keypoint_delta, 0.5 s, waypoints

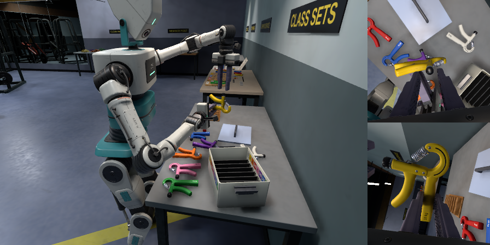R 162 379 1059, 49 3 87, 7 99 -7, 21. L 202 258 1032, 0 100 1, 72 0 -69, 34. Base. Camera 606, 0 40 92, 100 1 0

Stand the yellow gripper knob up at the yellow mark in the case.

R500500500501520499498478502 L500500500500500500500499500 B500500354
